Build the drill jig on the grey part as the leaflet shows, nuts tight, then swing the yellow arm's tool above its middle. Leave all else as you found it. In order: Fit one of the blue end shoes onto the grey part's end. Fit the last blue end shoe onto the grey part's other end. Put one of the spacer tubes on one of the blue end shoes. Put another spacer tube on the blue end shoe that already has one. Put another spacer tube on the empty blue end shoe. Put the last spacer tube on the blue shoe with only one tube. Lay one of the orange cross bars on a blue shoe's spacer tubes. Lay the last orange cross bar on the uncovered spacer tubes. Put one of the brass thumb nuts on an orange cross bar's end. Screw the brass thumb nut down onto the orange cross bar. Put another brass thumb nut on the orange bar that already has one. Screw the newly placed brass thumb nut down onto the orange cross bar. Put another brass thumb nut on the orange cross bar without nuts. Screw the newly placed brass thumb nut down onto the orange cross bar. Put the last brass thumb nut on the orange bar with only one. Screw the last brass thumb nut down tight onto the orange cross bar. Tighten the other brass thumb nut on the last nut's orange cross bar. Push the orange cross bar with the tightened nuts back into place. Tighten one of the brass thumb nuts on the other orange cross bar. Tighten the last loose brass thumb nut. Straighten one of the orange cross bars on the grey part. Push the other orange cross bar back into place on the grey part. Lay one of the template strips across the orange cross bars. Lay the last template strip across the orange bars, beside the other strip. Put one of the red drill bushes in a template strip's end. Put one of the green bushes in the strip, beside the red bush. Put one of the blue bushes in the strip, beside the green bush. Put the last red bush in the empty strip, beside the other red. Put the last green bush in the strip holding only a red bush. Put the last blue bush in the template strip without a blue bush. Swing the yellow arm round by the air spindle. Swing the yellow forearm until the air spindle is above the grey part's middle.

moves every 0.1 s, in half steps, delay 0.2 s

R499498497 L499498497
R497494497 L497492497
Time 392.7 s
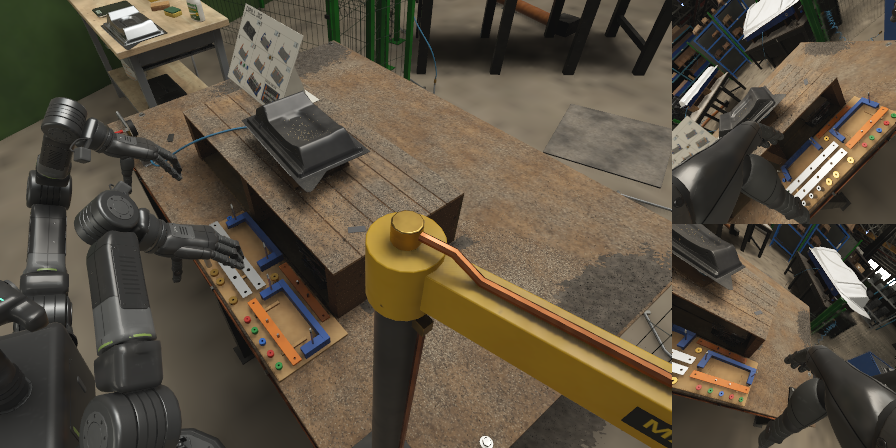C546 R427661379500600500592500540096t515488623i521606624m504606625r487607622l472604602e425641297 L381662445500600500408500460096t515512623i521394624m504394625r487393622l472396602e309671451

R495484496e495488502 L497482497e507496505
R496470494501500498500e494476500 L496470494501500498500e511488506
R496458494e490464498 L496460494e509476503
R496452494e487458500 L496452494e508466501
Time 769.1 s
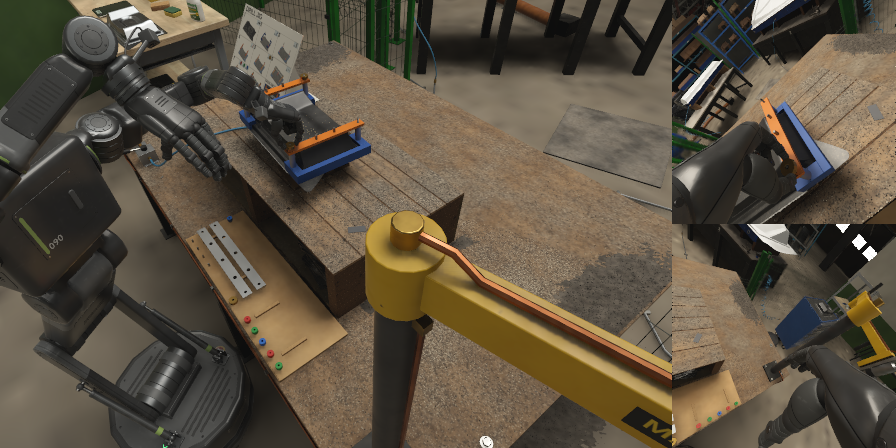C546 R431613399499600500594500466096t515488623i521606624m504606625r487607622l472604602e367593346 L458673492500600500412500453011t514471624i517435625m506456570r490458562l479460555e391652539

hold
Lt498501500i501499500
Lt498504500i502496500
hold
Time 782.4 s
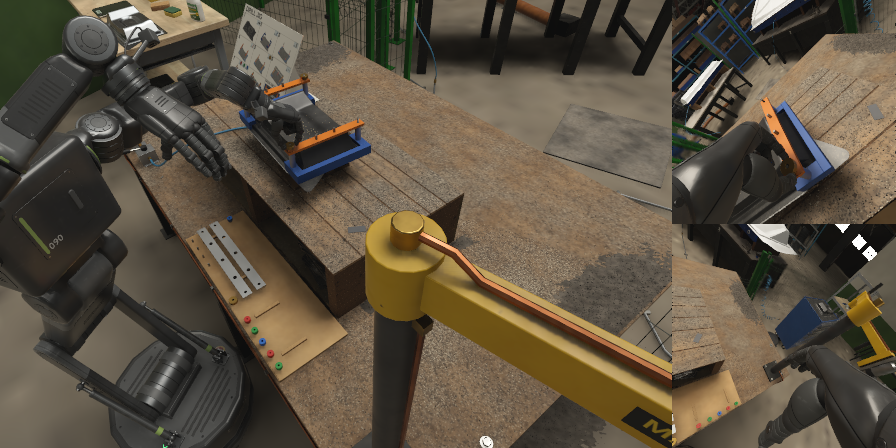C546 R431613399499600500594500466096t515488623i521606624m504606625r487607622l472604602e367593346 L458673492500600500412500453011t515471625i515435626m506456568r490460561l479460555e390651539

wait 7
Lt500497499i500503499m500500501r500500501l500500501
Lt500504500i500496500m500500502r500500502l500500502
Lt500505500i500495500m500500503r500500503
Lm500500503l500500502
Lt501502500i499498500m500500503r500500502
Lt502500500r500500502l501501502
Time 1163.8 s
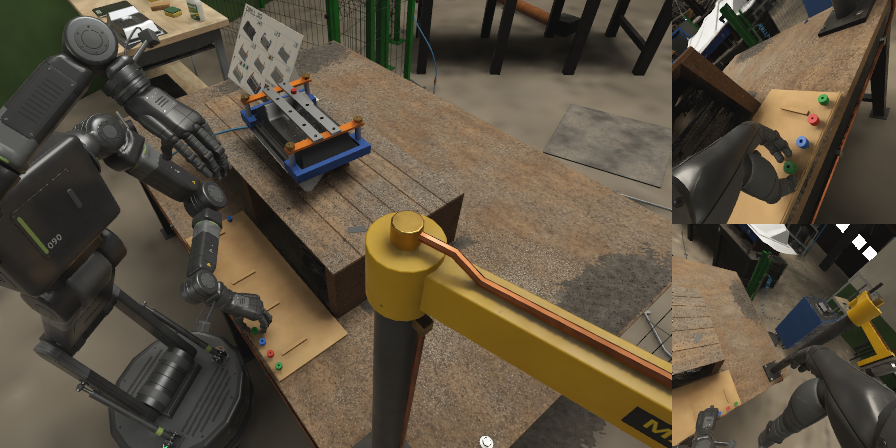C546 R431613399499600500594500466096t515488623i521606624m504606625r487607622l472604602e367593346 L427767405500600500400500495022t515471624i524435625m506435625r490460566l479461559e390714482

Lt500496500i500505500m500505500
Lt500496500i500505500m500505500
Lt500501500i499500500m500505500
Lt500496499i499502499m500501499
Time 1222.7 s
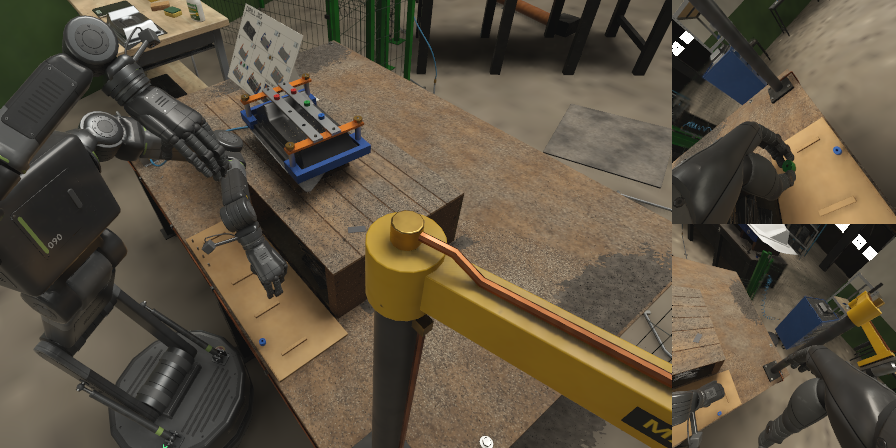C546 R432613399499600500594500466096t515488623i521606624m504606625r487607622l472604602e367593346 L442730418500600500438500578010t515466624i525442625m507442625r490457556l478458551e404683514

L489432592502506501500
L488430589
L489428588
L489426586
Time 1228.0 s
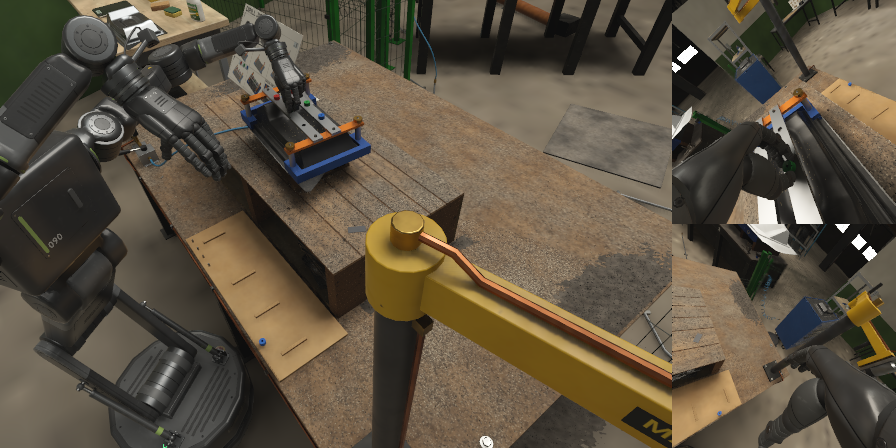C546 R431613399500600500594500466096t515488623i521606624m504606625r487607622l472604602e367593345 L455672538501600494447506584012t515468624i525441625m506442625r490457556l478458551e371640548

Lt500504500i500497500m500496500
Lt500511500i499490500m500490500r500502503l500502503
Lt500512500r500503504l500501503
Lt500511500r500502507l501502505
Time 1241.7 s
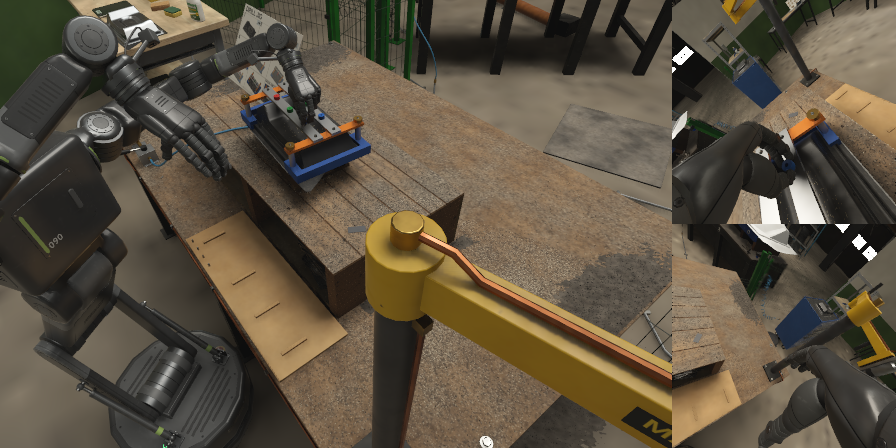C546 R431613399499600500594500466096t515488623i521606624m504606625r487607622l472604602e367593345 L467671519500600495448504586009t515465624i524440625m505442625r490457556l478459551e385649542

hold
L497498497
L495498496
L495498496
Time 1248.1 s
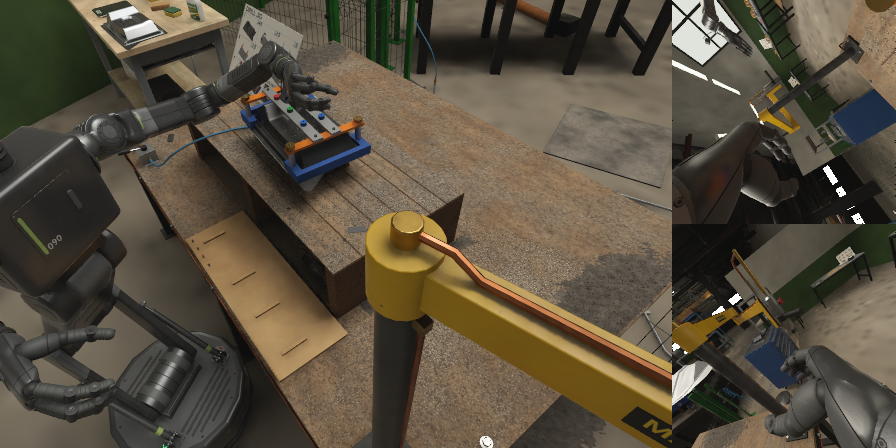C546 R413632316590529532533500406066t515506624i521587626m504588625r488588622l472590609e299643284 L486633482592498461539500592035t515478625i524428626m506428626r490460566l478461560e387670537

L462502471487510472500e489568472
L472504479491506479500e491550478
L483504487493504489500
L493500495
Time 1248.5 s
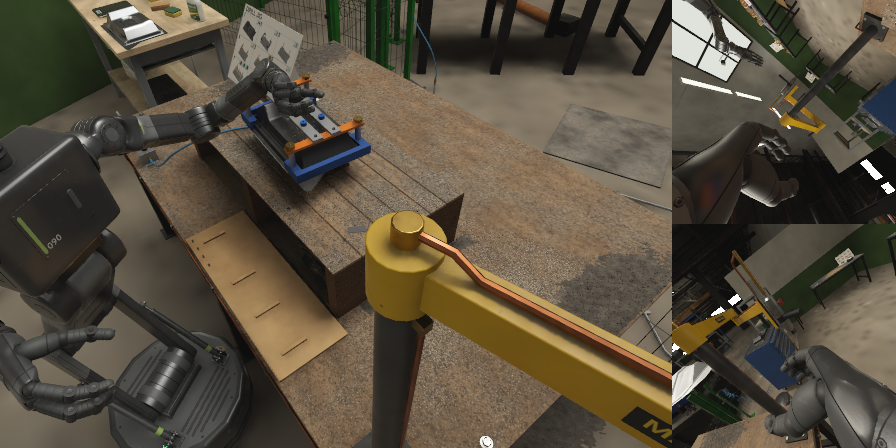C546 R413632316590530532533500406066t515506624i521587626m504588625r488588622l472590609e299642284 L478633476587476456545500589035t515478625i524428626m506428626r490460566l478461560e385683532

hold
hold
hold
hold
hold
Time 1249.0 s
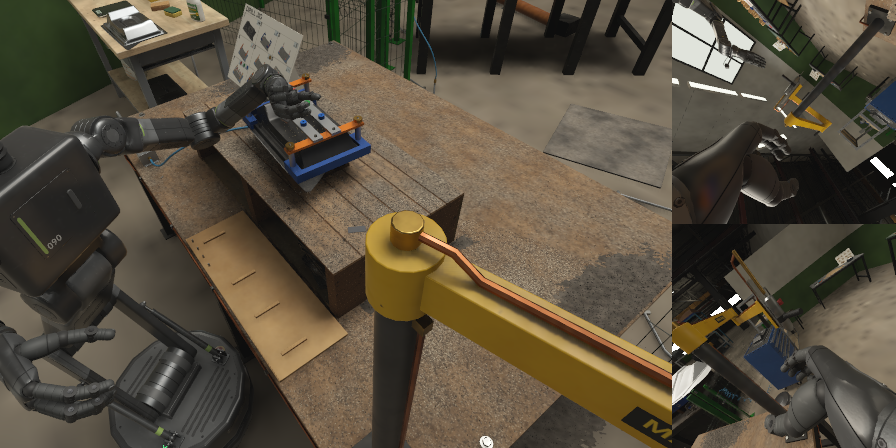C546 R413632316590530532533500406066t515506624i521587626m504588625r488588622l472590609e299642284 L477633476586474456546500589035t515478625i524428626m506428626r490460566l478461560e385685531

L503500499
hold
hold
L499498497
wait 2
B502498499
B509493496
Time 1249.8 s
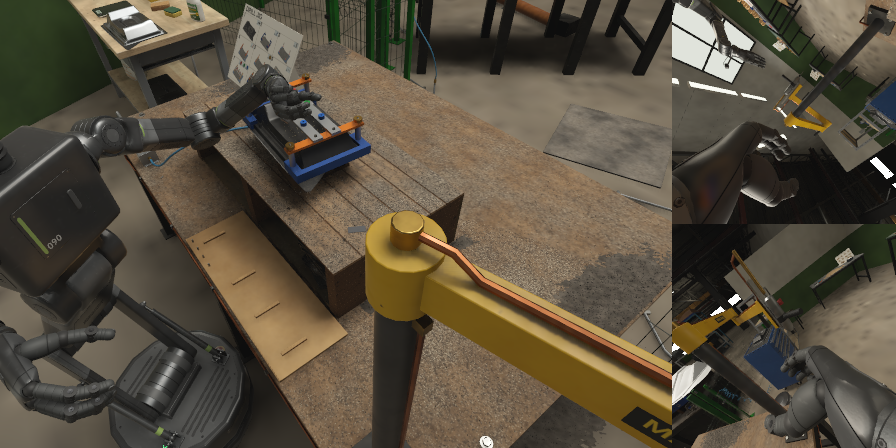C546 R413632316590530532533500406066t515506624i521587626m504588625r488588622l472590609e299642284 L477633476586474456546500589035t515478625i524428626m506428626r490460566l478461560e385685531

B519486492
B529478488
L509500486502500501500 B538471485
B544466482
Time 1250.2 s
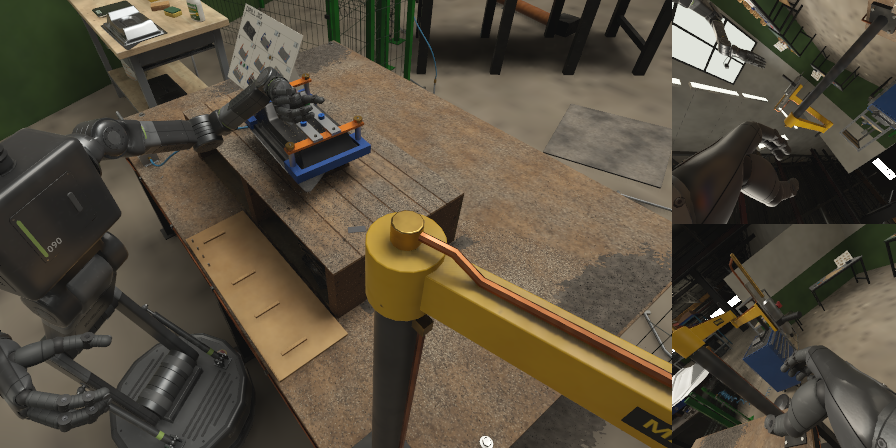C546 R415631309591529529531499405066t515506624i521587626m504588625r488588622l472590609e301642277 L482633466585474454548501588035t515478625i524428626m506428626r490460566l478461560e393685522

B550462480
B552460478
B552460479
B550461479
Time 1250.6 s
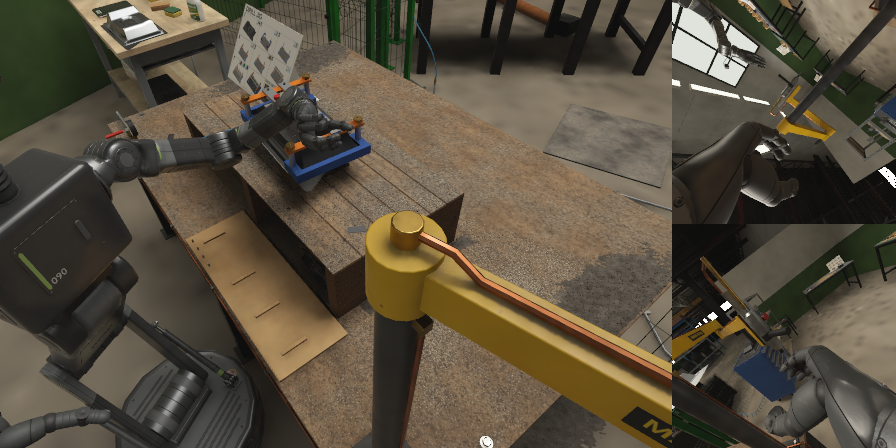C546 R423632280592530524525500403066t515506624i521587626m504588625r488588622l472590609e307642257 L499633434582474449553500585035t515478625i524428626m506428626r490460566l478461560e411685497

B546465481
B540469483
B533474486
B524482490
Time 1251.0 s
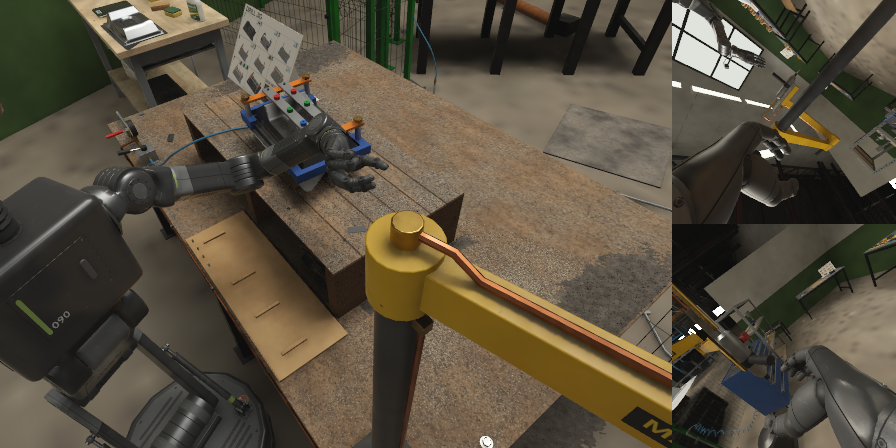C546 R428633253594530519520500402066t515506624i521587626m504588625r488588622l472590609e311642237 L513633402579475444557500582035t515478625i524428626m506428626r490460566l478461560e429685470

B515489494
hold
hold
hold
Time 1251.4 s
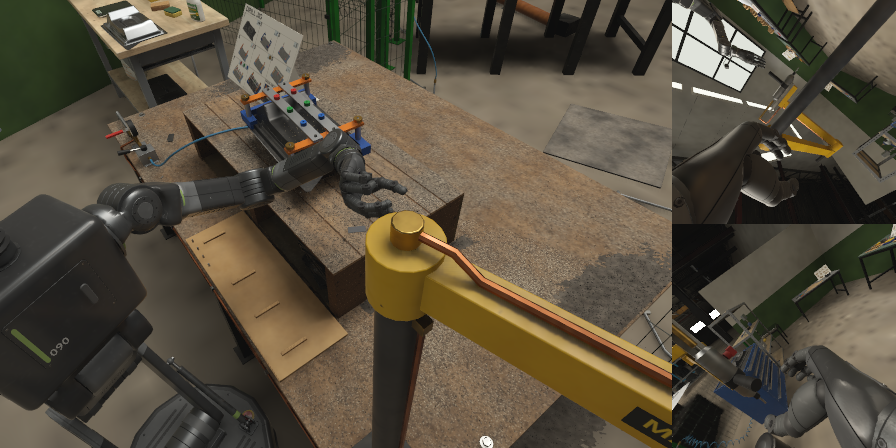C546 R429633243594530517518500402066t515506624i521587626m504588625r488588622l472590609e312642230 L518633391578475443559500581035t515478625i524428626m506428626r490460566l478461560e434685461

hold
hold
hold
hold
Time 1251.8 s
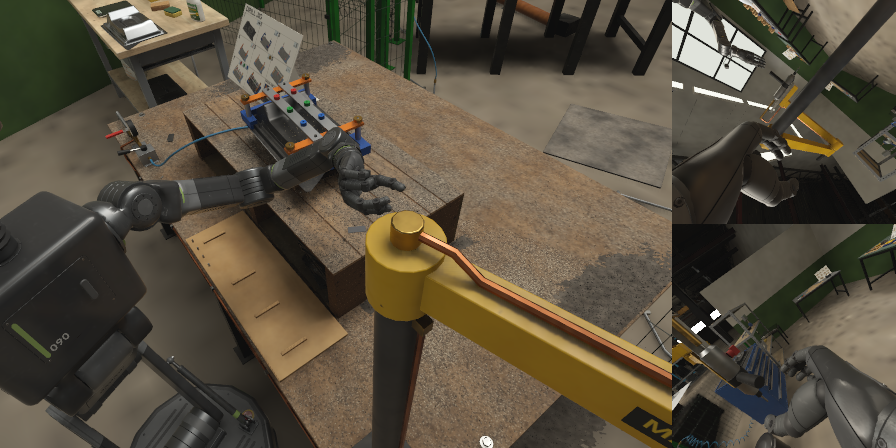C546 R429632245594530517518500402066t515506624i521587626m504588625r488588622l472590609e312642230 L517633393578474443559500581035t515478625i524428626m506428626r490460566l478461560e435685461

hold
hold
R517498500t500502500m500498500r500498500l500499500
R537498497500498500500t500506500i500494500m500493500r500493500l500494500
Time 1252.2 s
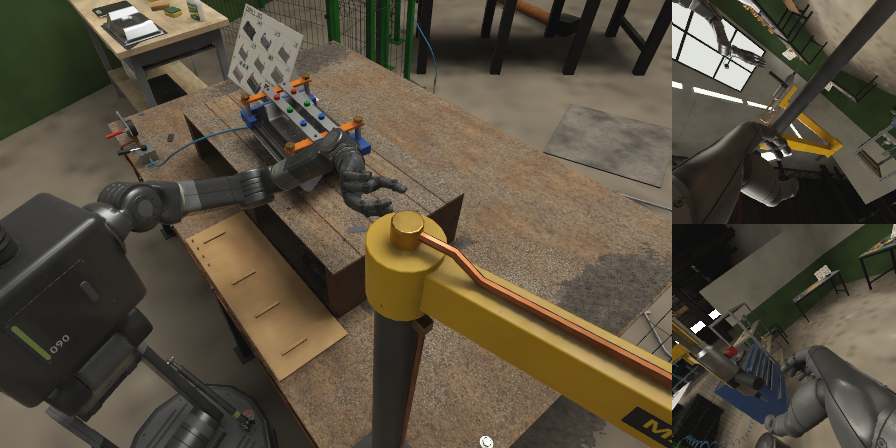C546 R429632244594530517518500402066t515506624i521587626m504588625r488588622l472590609e312642230 L517633392578474443559500581035t515478625i524428626m506428626r490460566l478461560e435685461

R548498497i500490500m500495500r500495500l500491500
R547496494t500505500i500496500m500495500r500495500l500496500
R544496495t500504500i500496500m500495500r500495500l500497500
R542498496500498500500t500504500r500496500
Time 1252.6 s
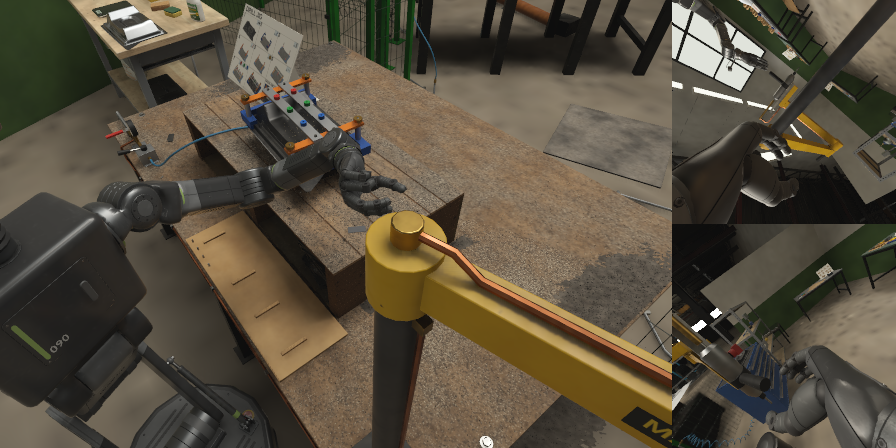C546 R438632244594530518519500402054t515512624i521579626m504582625r488582622l472582609e320642228 L517633392578474443559500581035t515478625i524428626m506428626r490460566l478461560e435685461

R539498499t500503500i500497500m500499500
R537498499t501512499i500493499m500497499
R536498496t500502500i500499500m500499500
R536500496t500498500i500502500
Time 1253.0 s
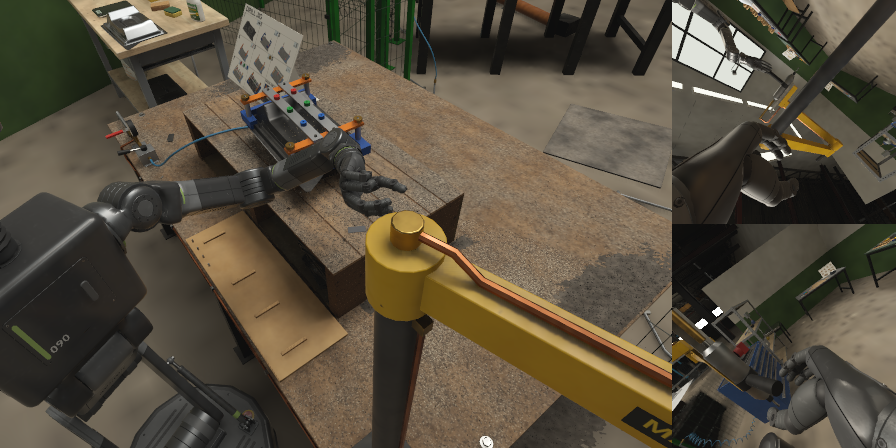C546 R446632244593530519520500402044t515518624i521575626m504578625r488578622l472580609e329642228 L517633392578474443559500581035t515478625i524428626m506428626r490460566l478461560e435685461

R536498496
R533498497
R520498497
hold
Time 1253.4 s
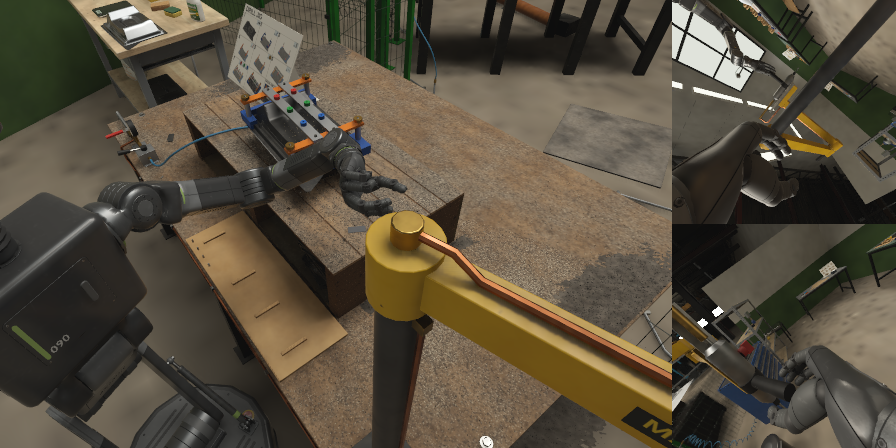C546 R454632243593530519520500402046t515516624i521577626m504577625r488578622l472580609e336642228 L517633392578474443559500581035t515478625i524428626m506428626r490460566l478461560e435685461

hold
hold
hold
hold
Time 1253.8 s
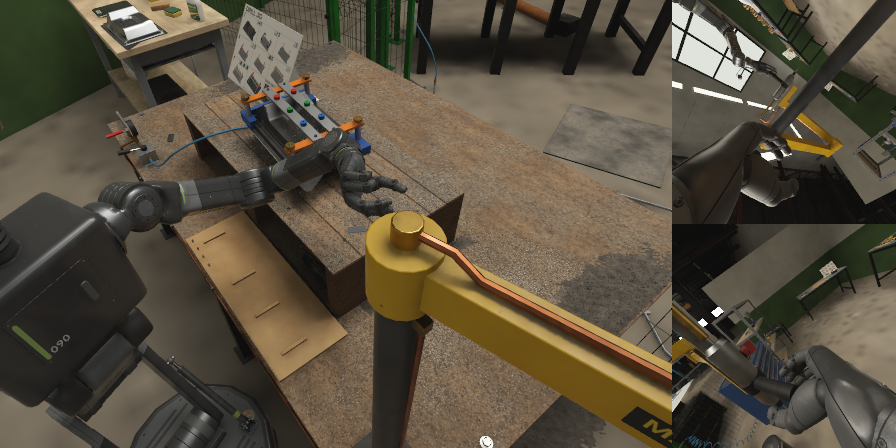C546 R455632243594530519520500402046t515516624i521577626m504577625r488578622l472580609e337642228 L517633392578474443559500581035t515478625i524428626m506428626r490460566l478461560e435685461

R496496499
hold
hold
hold
Rt500505500i500495500m500495500r500495500l500495500
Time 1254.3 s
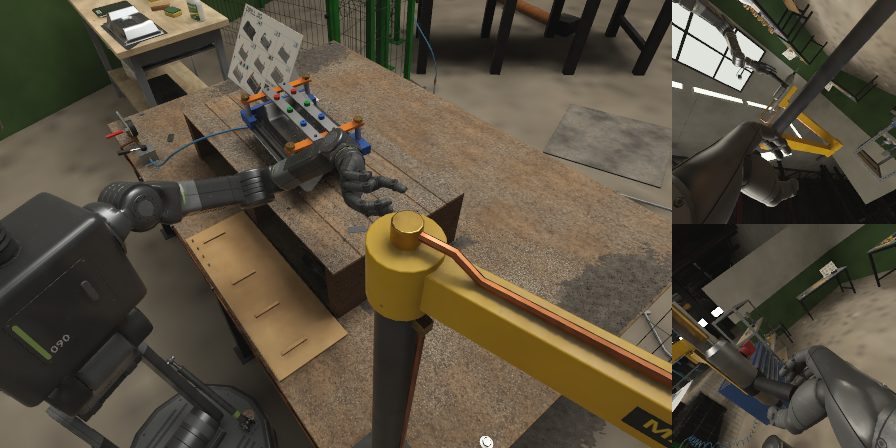C546 R454631243594530519520500402046t515516624i521577626m504577625r488578622l472580609e337642228 L517633392578474443559500581035t515478625i524428626m506428626r490460566l478461560e435685461

hold
Ri500494500m500495500r500495500l500496500
Rt500504500i500494500m500495500r500495500l500495500
Ri500494500m500495500r500495500
Rt500503500i500494500m500495500r500495500l500495500
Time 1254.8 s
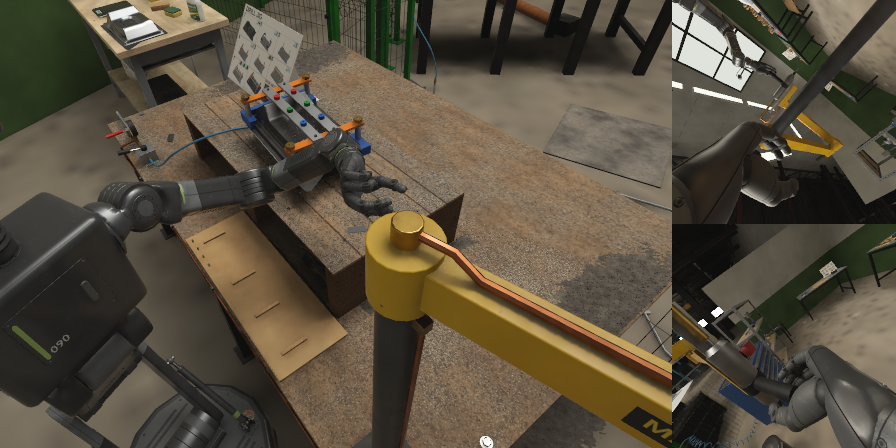C546 R454631243594530519520500402034t515521624i521570626m504571625r488572622l472574609e337642228 L517633392578474443559500581035t515478625i524428626m506428626r490460566l478461560e435685461

Rt500504500i500494500m500495500r500495500l500495500
Rt500504500i500499500m500495500r500495500l500495500
Rt500504500m500499499r500495500l500495500
Rt500504500i500501499m500500499r500495500l500495500
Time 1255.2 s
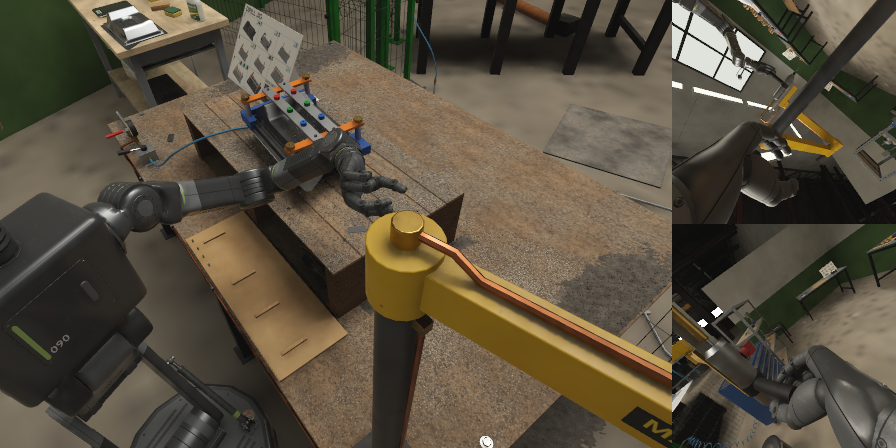C546 R454631242594530519520500402025t515526624i521566626m504565626r488565622l472567609e337642228 L517633392578474443559500581035t515478625i524428626m506428626r490460566l478461560e435685461

Rt500504500r500495500l500494500
Rt500504500r500494500l500494500
Rt500503499i500497499r500501500l500501500
Rt501513496i500491498m500495499
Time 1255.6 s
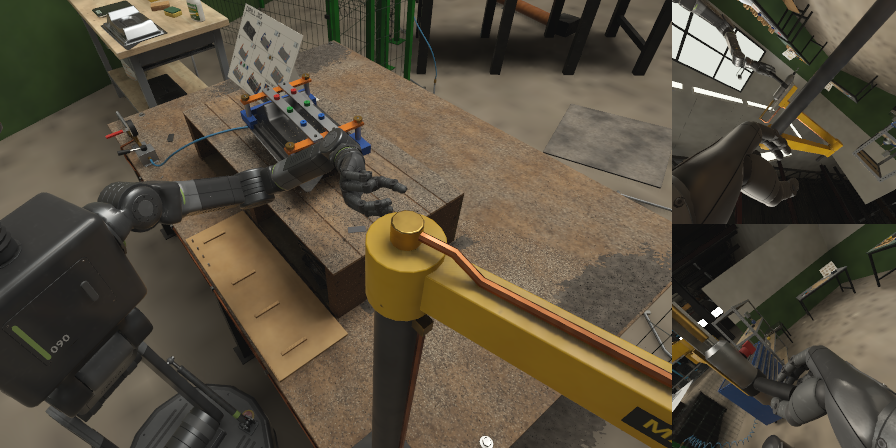C546 R454631243594530519520500402023t515530624i521568625m504567625r488558622l472560609e337642228 L517633392578474443559500581035t515478625i524428626m506428626r490460566l478461560e435685461

Rt502523491i499486496m500492497
hold
Rt501517495i499490498m500494498
Rt501516495
Ri500490497
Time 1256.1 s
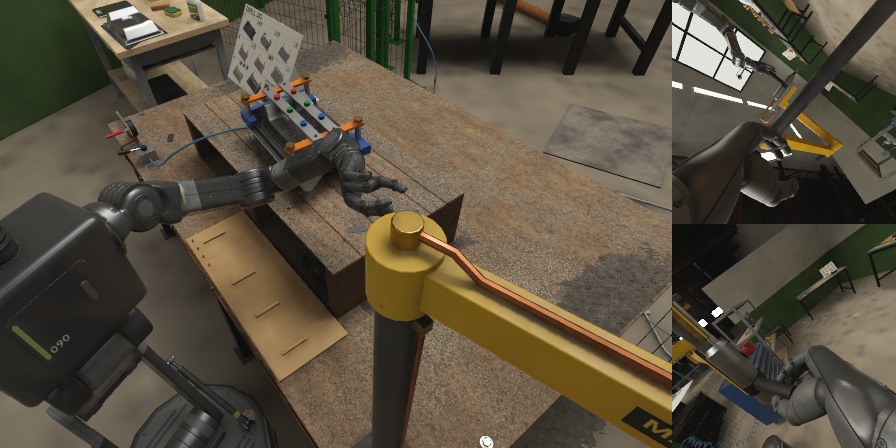C546 R454631243594530519520500402019t516532624i521566625m503566625r488561622l472563609e337642228 L517633392578474443559500581035t515478625i524428626m506428626r490460566l478461560e435685461

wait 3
B501499501
B502498502
B504498502
Rt502518494m501493498 B505497503
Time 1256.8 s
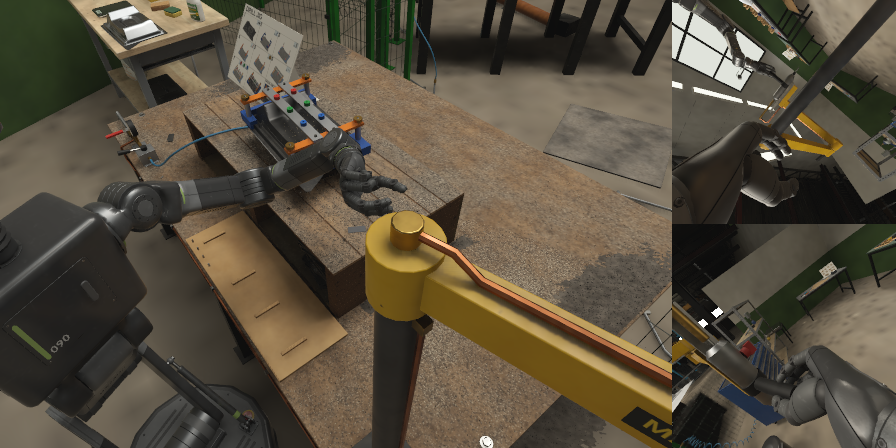C546 R455631243594530519520500402019t515532624i522565625m503566625r488561622l472563609e337642227 L517633392578474443559500581035t515478625i524428626m506428626r490460566l478461560e435685461

Rt502521492i499490497m501492497 B506496504
Rt503523491i499489497 B507496505
Rt503524490i499488496m501491496 B508495505
Rt503524491 B508495505
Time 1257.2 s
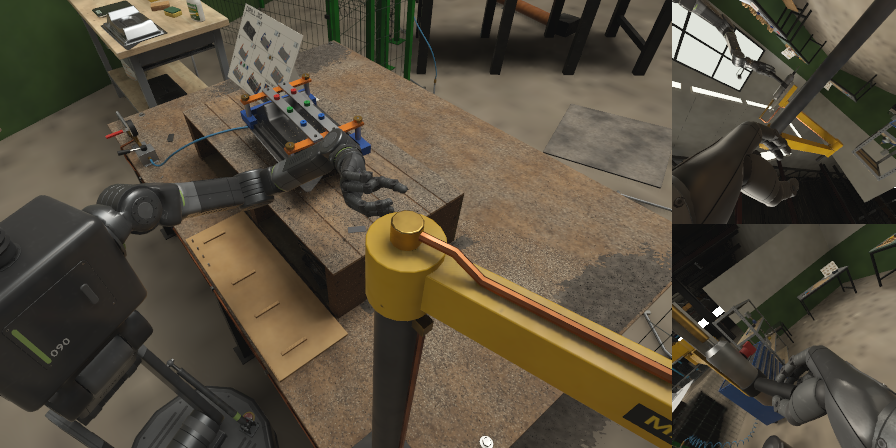C546 R457631241593530520521500402018t515532624i522564625m504566625r488561622l472563609e340642224 L518633391579474444558500581035t515478625i524428626m506428626r490460566l478461560e435685459

B508495505
B509494506
B509494506
B509494506
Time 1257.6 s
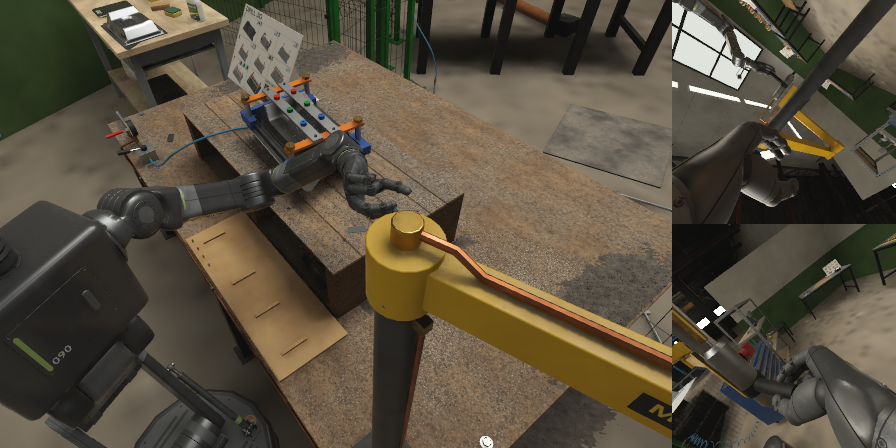C546 R461631239593530521522500403017t515533623i522564624m504567625r488561622l472563609e344642220 L520633390580474445557500582035t515478625i524428626m506428626r490460566l478461560e435685457

B509495505
B508495505
B508495505
B507495505
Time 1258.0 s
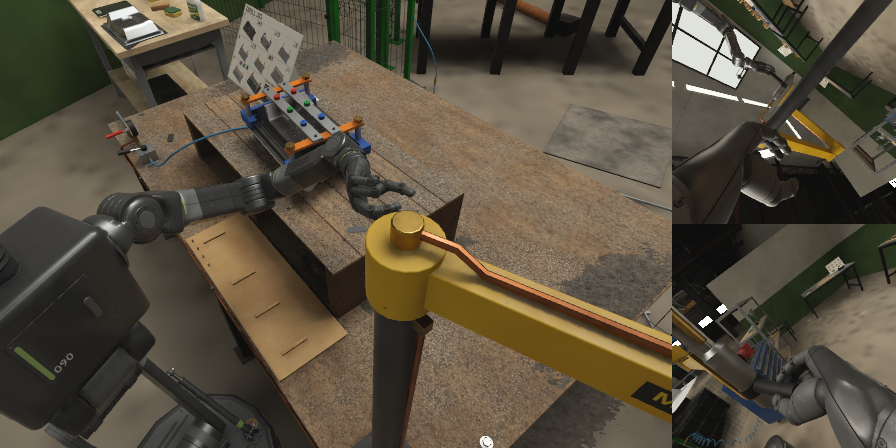C546 R465631237593530523524500403017t515533623i522564624m504567625r488561622l472563609e348642217 L521633389580474446555500583035t515478625i524428626m506428626r490460566l478461560e436685454

B506496504
B505497503
B504498502
hold
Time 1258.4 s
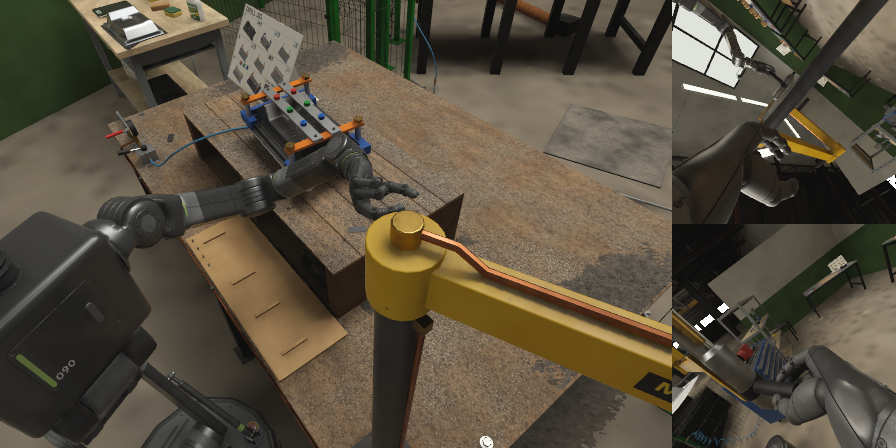C546 R468631235592530524525500403017t515534623i522564624m504567625r488561622l472563609e351642214 L523633388581474447554500584035t515478625i524428626m506428626r490460566l478461560e436685452

B501499501
Rt503521492m501489496
B501499501
B502499501
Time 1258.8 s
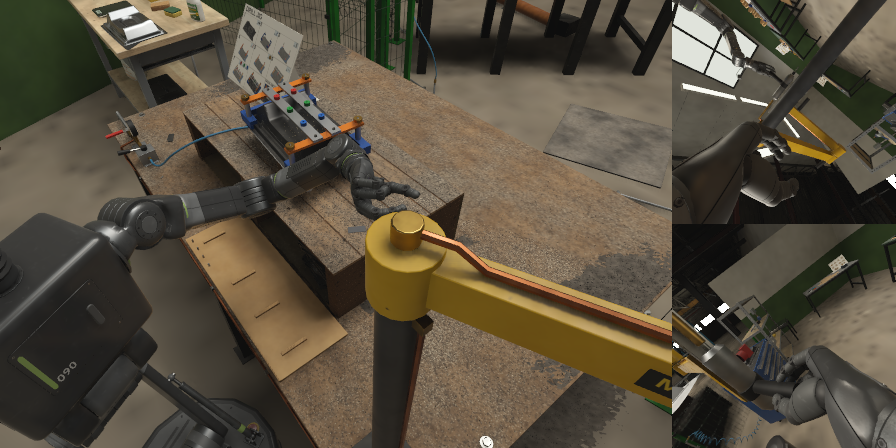C546 R469631235592530524526500403017t515534623i522564624m504567625r488561622l472563609e352642213 L523633388581474448554500584035t515478625i524428626m506428626r490460566l478461560e436685452

B504498502
B505497503
B505496504
B506496504
